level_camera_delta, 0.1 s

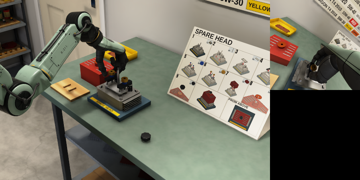R -96 645 1180, 0 100 0, 85 0 53, 35, tips 19 29 149, 31 83 150, 8 84 149, -13 48 76. Base. Camera 785, 0 53 85, 100 0 0

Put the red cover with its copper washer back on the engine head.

R500498500500500500499t500501500i500500500m500499501r500500503 B500500500
